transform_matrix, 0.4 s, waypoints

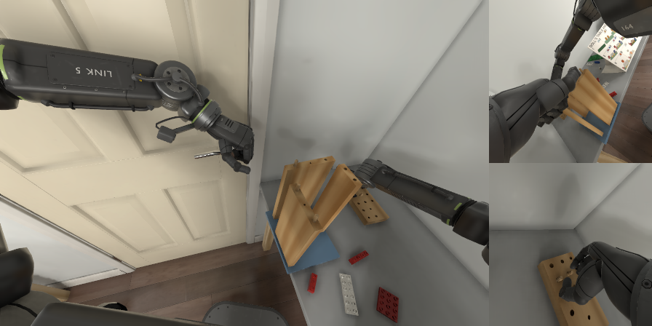R 596 -374 816, 0 0 -100, 76 -64 0, 10, tips 14 23 91, 14 56 91, 5 37 62, -9 33 55, -18 33 50. L 395 45 1106, -3 -20 -98, 16 97 -20, 0, tips 61 -72 58, 17 -35 53, 4 -34 53, -8 -31 49, -18 -31 46. Base. Camera 133 9 1399, 68 8 -73, 12 -99 0
right matrix: 0.644 0.765 0.003 0.596 0.765 -0.644 0.000 -0.374 0.002 0.002 -1.000 0.816; gripper: 0.010; thumb: 0.014 0.023 0.091; index: 0.014 0.056 0.091; middle: 0.005 0.037 0.062; ring: -0.009 0.033 0.055; little: -0.018 0.033 0.050
left matrix: -0.986 0.164 -0.035 0.395 0.168 0.966 -0.199 0.045 0.001 -0.202 -0.979 1.106; gripper: 0.000; thumb: 0.061 -0.072 0.058; index: 0.017 -0.035 0.053; middle: 0.004 -0.034 0.053; ring: -0.008 -0.031 0.049; little: -0.018 -0.031 0.046
base: 0.000 0.000 0.000

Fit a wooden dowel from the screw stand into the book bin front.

right matrix: 0.645 0.765 0.000 0.595 0.765 -0.645 0.001 -0.371 0.000 0.000 -1.000 0.786; thumb: 0.014 0.023 0.090; index: 0.014 0.055 0.091
left matrix: -0.986 0.165 -0.034 0.395 0.168 0.966 -0.198 0.045 0.000 -0.201 -0.980 1.106; thumb: 0.062 -0.072 0.058
